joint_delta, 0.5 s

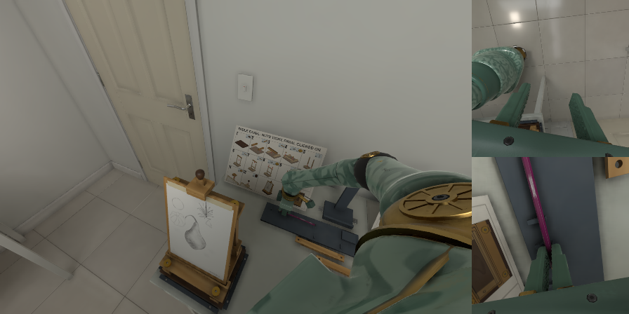R joints 40 56 -84 62 94 -51 -9, 351 -488 28, -1 0 -100, -50 87 0, 6. L joints 51 80 -49 118 122 -114 -7, 354 401 368, -1 0 -100, 98 18 -1, 54. Torso joints 473. Base. Head -35 42. Camera 97 -48 767, 61 -43 -67, -57 -82 0

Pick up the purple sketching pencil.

R515541496576480477558494 L499501500501500501499500 B500500500 E500500
